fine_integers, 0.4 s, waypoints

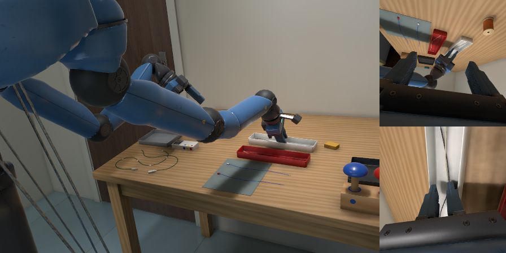R 816 -247 28, 53 -2 -84, -82 -25 -51, 19. L 655 20 190, 19 -68 -71, 97 25 2, 94. Camera -345 -780 597, 71 60 -36, 60 -79 -12
81572,-24663,2813,-21581,16890,-6459,1876,65537,2020,19044,15030,19288,-5960,9400

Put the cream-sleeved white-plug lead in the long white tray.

81291,-24593,3607,-21586,16891,-6455,1900,65503,2028,19047,15029,19290,-5961,9400
